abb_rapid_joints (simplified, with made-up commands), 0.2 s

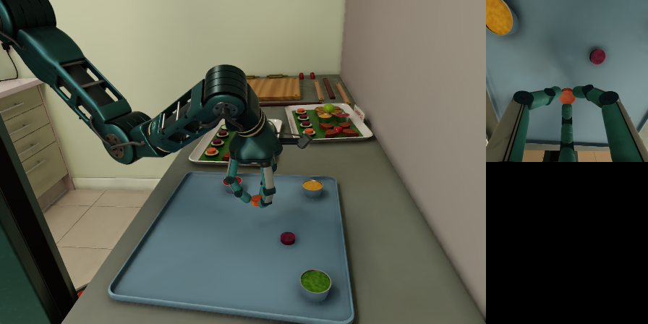R joints 48 41 82 43 -110 117, 467 -321 66, 0 0 -100, -82 -58 0, 23, tips 0 -19 152, 17 10 152, -18 11 152. Torso joints 585. Base. Camera 287 -838 427, 25 85 -46, 95 -32 -6
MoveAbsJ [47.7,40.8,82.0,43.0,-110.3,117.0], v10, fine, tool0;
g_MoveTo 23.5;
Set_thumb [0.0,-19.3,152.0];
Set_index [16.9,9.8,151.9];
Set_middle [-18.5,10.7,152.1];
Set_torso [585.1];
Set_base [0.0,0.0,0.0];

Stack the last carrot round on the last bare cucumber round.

MoveAbsJ [40.8,35.0,93.7,42.3,-111.3,125.3], v400, fine, tool0;
g_MoveTo 8.7;
Set_thumb [0.0,-13.9,150.0];
Set_index [10.8,6.3,149.0];
Set_middle [-11.1,6.0,148.9];
